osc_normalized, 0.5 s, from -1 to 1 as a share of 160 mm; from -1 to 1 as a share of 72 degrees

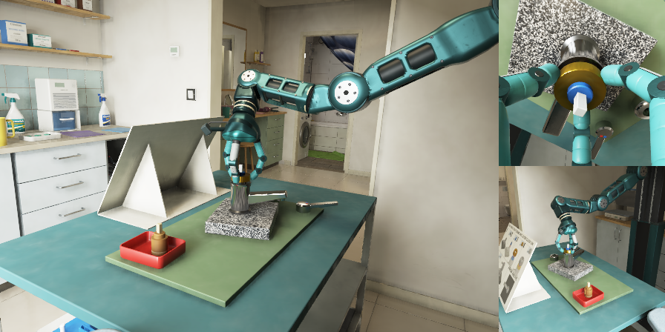R 629 6 142, 0 -1 -100, 10 -100 1, 46, tips 0 -32 152, 26 15 152, -27 16 152. Camera 266 819 371, 38 -90 -22, -92 -39 4

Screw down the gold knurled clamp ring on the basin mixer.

[-0.003, 0.002, -0.003, 0.005, -0.005, -0.808, 0.59, 0.000, 0.018, -0.004, -0.023, -0.012, -0.008, 0.023, -0.013, -0.010]
